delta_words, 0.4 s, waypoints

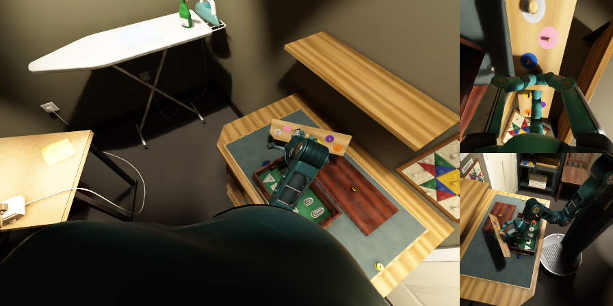R 272 575 411, 44 44 78, 48 -85 21, 8, tips 0 -8 147, 6 3 150, -18 11 152. Base. Camera 765, 0 86 52, 100 0 0

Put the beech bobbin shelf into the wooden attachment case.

R right 4 near 33 tipnear 15 ccw 13 tipright 27 close 8t500507496i482489486m525486484 B500500500
